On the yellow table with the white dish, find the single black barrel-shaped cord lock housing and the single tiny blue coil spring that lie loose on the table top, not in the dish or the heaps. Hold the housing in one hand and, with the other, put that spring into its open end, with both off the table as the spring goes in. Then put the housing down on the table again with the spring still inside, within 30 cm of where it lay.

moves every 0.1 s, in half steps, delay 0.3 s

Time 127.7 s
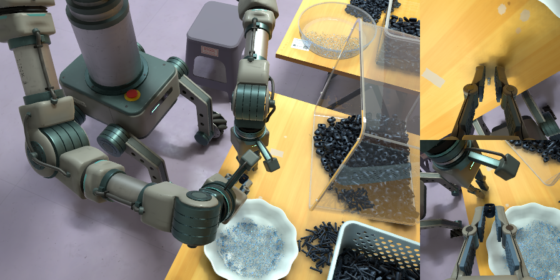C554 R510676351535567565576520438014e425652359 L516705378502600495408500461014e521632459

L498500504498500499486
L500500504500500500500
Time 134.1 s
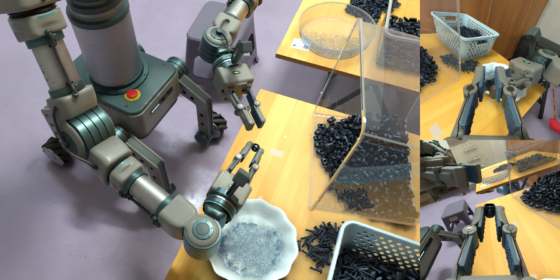C554 R517678370548505588584527452014e432663375 L518664380535513407410478463014e526656507

R498500504493500501500 L504496509506500501500
R497506505481500501500 L506496519515498506526
R494514506466498505500 L510498532528498510500
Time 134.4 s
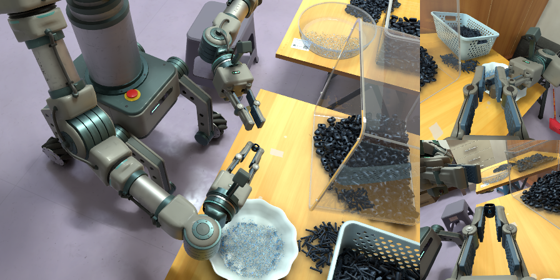C554 R517678370548505588584527452014e432663375 L517664380535512407410478463014e526656507

R491520509455496508500 L515498544539500516500e561442505
R489524508450496510500 L519498553547500518500e567430501
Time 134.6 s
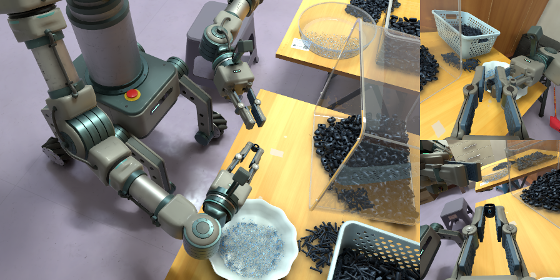C554 R517679370548507587584526452014e432663375 L518664381535514407410479463014e527655507

R489524508446494508500 L519500558551500520500e560428498
R489524508445490510500 L517500559552500521500e552430496
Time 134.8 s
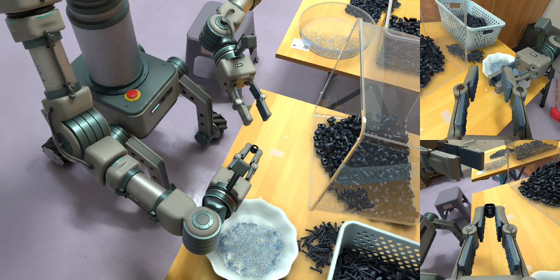C554 R517681371547522586584520449014e430663375 L519664385534528410411479459040e530652508

R488526510446488512500 L517498559553500519500e545430492
R489526508446488512500 L518496559553500519500e537434490
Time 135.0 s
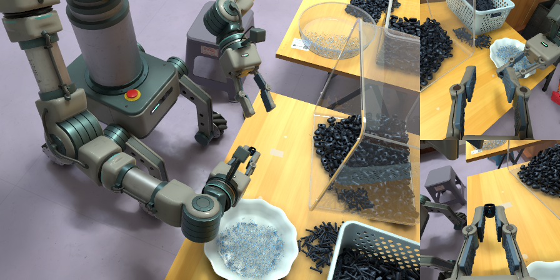C554 R516683371545535582584515447014e426663373 L521664390532541415412480457040e538645508

R489524508446486512500 L518496557551498520500e529442488
R489522508448486513500 L514496550544498519500e523454487
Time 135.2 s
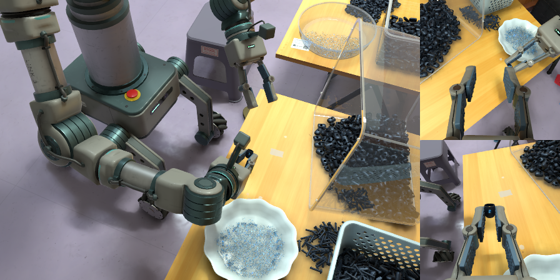C554 R514687372539557572586505449014e424662372 L523664397527563427414483453040e543638509

R488522505449484516500 L512496542535500514500
R488524505450482517500 L508496527523500508500
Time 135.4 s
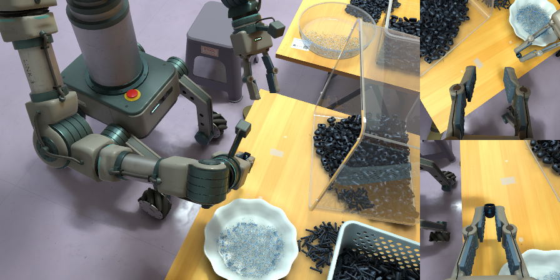C554 R513691373533572561588499453014e422661370 L525664404523577441414487450040e547631508

R488522505452482518500 L504496514512500504500
R487520507453482520500
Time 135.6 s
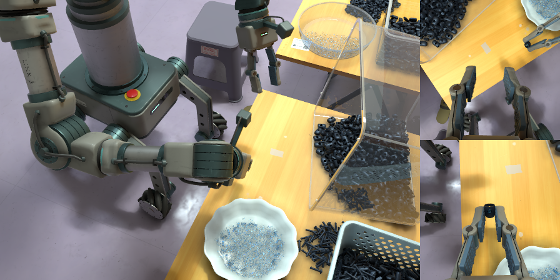C554 R512693374526585547591495458014e422660368 L527665409518586453415489448040e550626507

R490518506456484520500
R493518505467486516500
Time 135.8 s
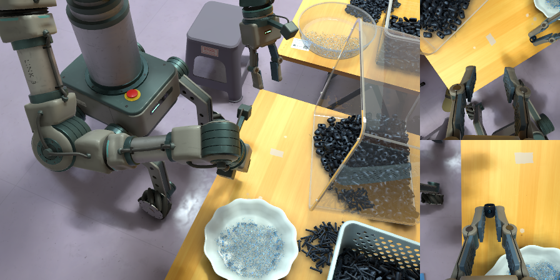C554 R511696374518593532594494466014e423659367 L527664411516590459415491448040e551623506

R494516503476490512500
R495516504485494508500
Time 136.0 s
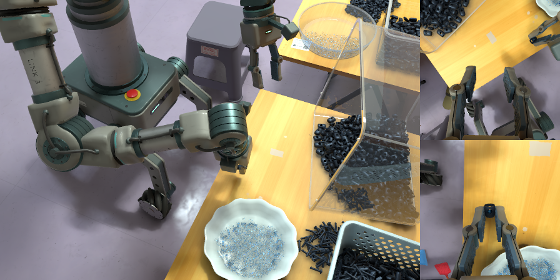C554 R510699374509598516596496473014e426658366 L527665411515590460415491447040e551623506

R498516504494496503500
R499512502e505498498
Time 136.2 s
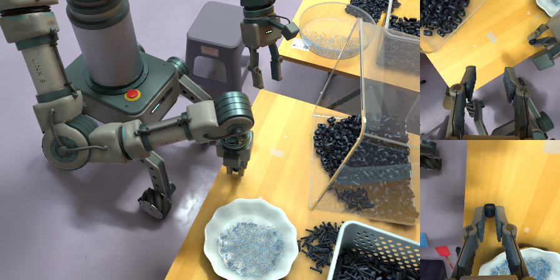C554 R509701375503600505597499478014e428658366 L527665411515590460415491447040e551623506

R497508501500500500500
hold
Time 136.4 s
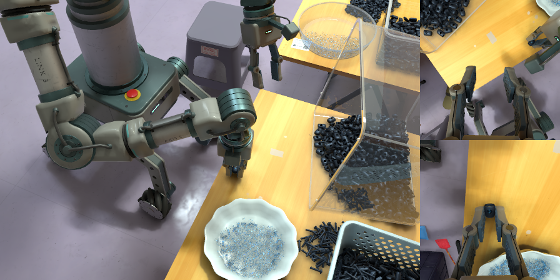C554 R509703375500600500598500480014e430658367 L527665411515590460415491447040e551623506

R499498502
hold
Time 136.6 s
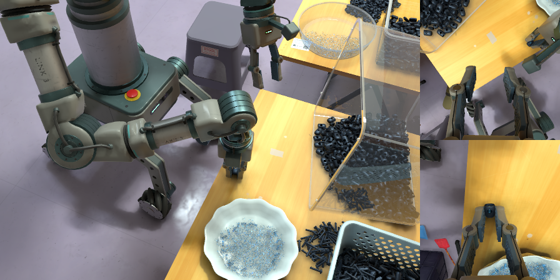C554 R509705375500600500598500480014e430658367 L527665411515590460415491447040e551623506

hold
R499498502500500500514
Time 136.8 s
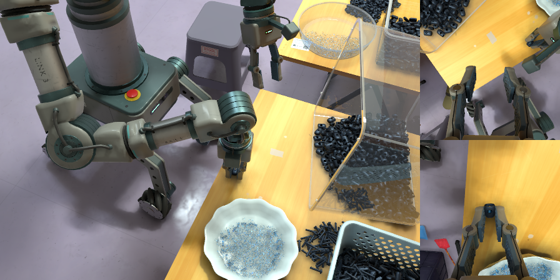C554 R508705375500600500598500480014e430658367 L527665411515590460415491447040e551623506

hold
hold
hold
